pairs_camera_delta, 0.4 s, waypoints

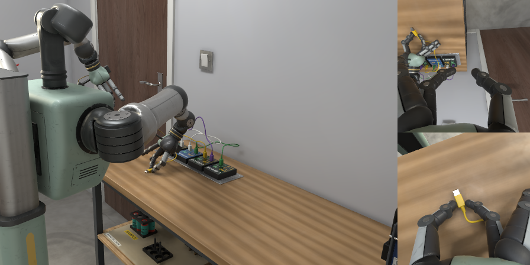R -185 140 1607, -57 82 0, -40 -29 87, 14, tips 0 -22 146, 23 103 129, 0 10 147, -23 103 129. L -375 -144 1678, 34 80 49, -52 -28 81, 29, tips 0 24 145, 23 -102 129, 0 -23 146, -23 -99 132. Base. Camera 1427, 4 -95 -30

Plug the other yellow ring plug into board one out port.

R: position x=-2 y=+1 z=+2 rotation rx=+0.7 ry=-0.1 rz=+0.2 grip=-14 thumb thumb_x=+0 thumb_y=+41 thumb_z=-24 index index_x=+0 index_y=-9 index_z=+7 middle middle_x=+0 middle_y=-48 middle_z=-41 ring ring_x=+0 ring_y=-9 ring_z=+8 | L: position x=+0 y=+0 z=+1 grip=+1 thumb thumb_x=+0 thumb_y=+0 thumb_z=+0 index index_x=+0 index_y=+1 index_z=+0 middle middle_x=+0 middle_y=+0 middle_z=+0 ring ring_x=+0 ring_y=-4 ring_z=-4 | base forward=+0 left=+0 turn_left=+0.0
